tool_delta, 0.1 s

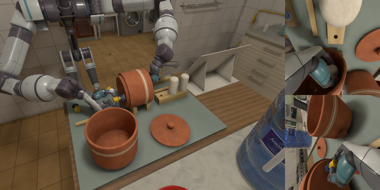R -116 541 609, 91 3 42, 28 70 -66, 10, tips 24 36 133, 26 78 136, 9 56 78. L 11 536 667, -56 16 -81, 12 -95 -28, 42, tips 22 -28 153, 30 -89 155, 5 -90 154. Base. Camera 656, 1 64 77, 100 -2 0

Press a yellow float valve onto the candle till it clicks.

R500500501500500500498t501499500m500500500 L499501502500500500487t501501500 B500500500
